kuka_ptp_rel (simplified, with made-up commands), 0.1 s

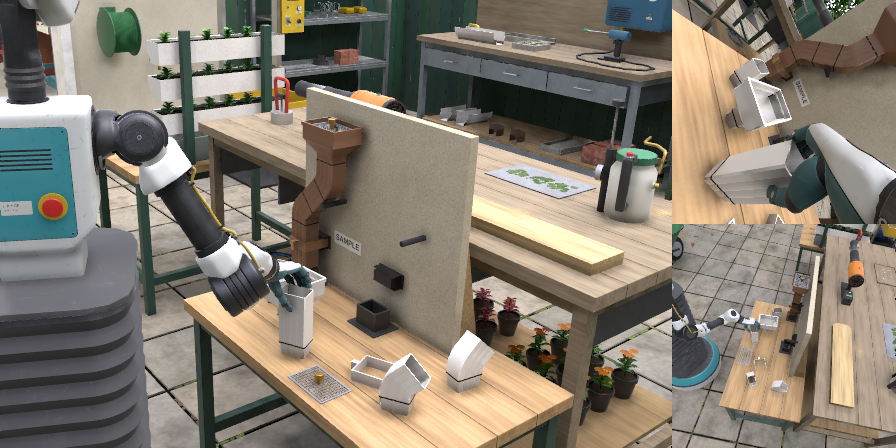R joints -18 30 88 -26 -46 53, 337 -525 165, -3 -42 -91, 87 -46 19, 48, tips 16 16 124, 21 79 125, 4 79 125, -13 77 122, -28 78 109. Torso joints 417. Base. Camera -1373 -229 1059, 91 -21 -37, -22 -97 2

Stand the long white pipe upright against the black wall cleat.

PTP_REL {A1 -1.28, A2 2.00, A3 3.58, A4 1.64, A5 -2.71, A6 -0.06}
GRIP(32.6)
SET_little({little_x 0.0, little_y 2.1, little_z 0.0})
